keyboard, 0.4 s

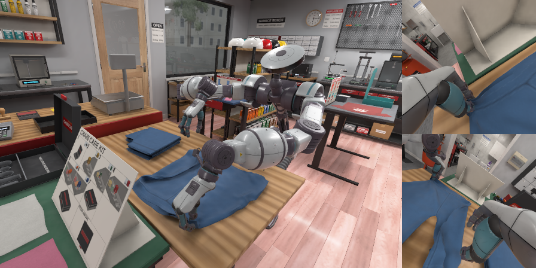R -25 411 985, -1 100 -2, -70 -2 -72, 56, tips 21 19 153, 30 96 155, 6 96 155. L -16 536 506, 6 100 6, 70 -9 71, 0, tips 22 -45 154, 32 -63 155, 5 -58 154. Base. Camera 572, 2 39 92, 100 -5 0

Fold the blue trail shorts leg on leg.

R> d40 f9 w40
